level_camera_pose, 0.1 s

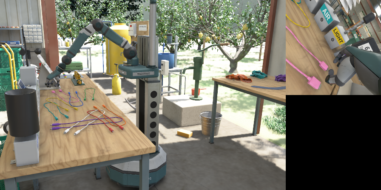R -687 443 1894, -12 98 17, -81 0 -58, 15, tips 17 26 107, 18 68 108, 6 44 74. Base. Camera 482, 0 25 97, 100 -1 0
R328611724488598517419500442015t500500500i500500500m500500500 B500500500

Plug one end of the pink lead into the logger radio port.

R329613723488598517419500441015
